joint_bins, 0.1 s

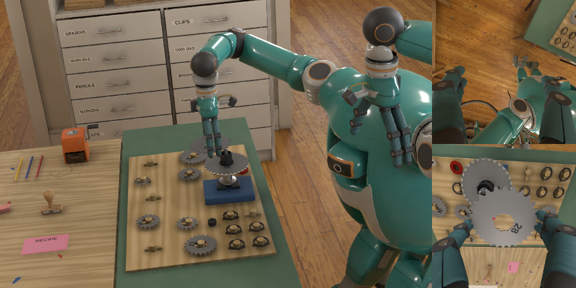R joints 87 92 -49 122 107 -96 -23, 397 -302 219, 2 2 -100, 24 97 2, 105, tips 0 -62 146, 12 60 147, -12 60 148. L joints 28 137 28 96 -36 111 -56, 302 320 470, 0 0 -100, 0 -100 0, 126, tips 0 75 145, 12 -74 147, -12 -74 147. Torso joints 438. Base. Camera 1024 1226 1092, -34 -81 -47, -90 42 -7

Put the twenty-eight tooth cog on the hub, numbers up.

119 142 130 138 131 138 103 182 128 128 128 128 128 128 128 128 128 128 128 128 128 128 128 128 255 128 128 128 128 128 128 128 128 128 128 128 128 128
